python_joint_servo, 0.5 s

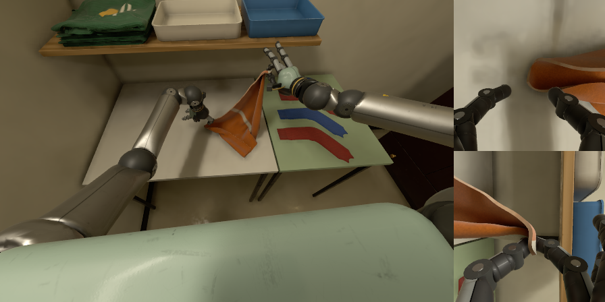R joints 77 71 -94 120 4 -30 85, 676 -237 1093, 92 32 -24, 23 6 97, 0, tips 0 -4 142, 23 78 145, 0 7 148, -23 88 141. L joints 47 0 -23 54 -59 -72 144, 704 54 819, 29 -7 -96, -41 -91 -6, 42, tips 0 31 145, 23 -102 129, 0 -29 146, -23 -103 129. Torso joints 747. Base. Head -6 59. Camera 123 -9 1458, 51 -6 -86, -11 -99 0
right.servo_j([1.343, 1.246, -1.645, 2.086, 0.062, -0.516, 1.477])
right.gripper.move(0.000)
right.move_thumb(0.000, -0.004, 0.142)
right.move_index(0.023, 0.078, 0.145)
right.move_middle(0.000, 0.007, 0.148)
right.move_ring(-0.023, 0.088, 0.141)
left.servo_j([0.817, 0.005, -0.395, 0.948, -1.033, -1.265, 2.510])
left.gripper.move(0.042)
left.move_thumb(0.000, 0.031, 0.145)
left.move_index(0.023, -0.102, 0.129)
left.move_middle(0.000, -0.029, 0.146)
left.move_ring(-0.023, -0.103, 0.129)
torso.move(0.747)
base.move(0.000, 0.000, 0.000)
head.move(-0.110, 1.026)

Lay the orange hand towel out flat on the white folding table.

right.servo_j([1.343, 1.247, -1.645, 2.086, 0.064, -0.516, 1.476])
right.move_thumb(0.000, 0.023, 0.124)
right.move_index(0.023, 0.077, 0.145)
right.move_middle(0.000, -0.040, 0.108)
right.move_ring(-0.023, 0.089, 0.140)
left.servo_j([0.823, -0.004, -0.392, 0.922, -1.007, -1.258, 2.513])
left.move_index(0.023, -0.102, 0.130)
left.move_middle(0.000, -0.029, 0.147)
left.move_ring(-0.023, -0.102, 0.129)
base.move(0.000, 0.000, -0.001)
